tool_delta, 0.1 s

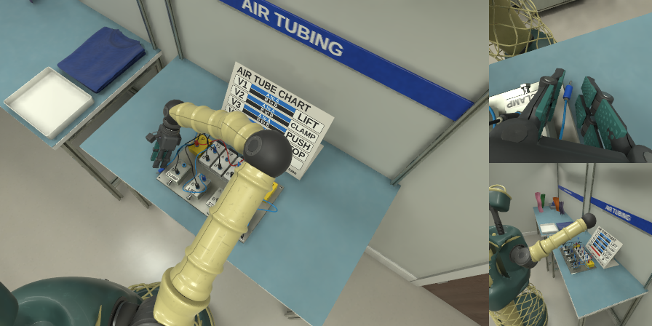R -332 1121 550, -41 82 -40, -38 25 89, 28. Base. Camera 1191, 0 90 43, 100 0 0

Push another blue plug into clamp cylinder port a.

R499501508501497510500 B500500500
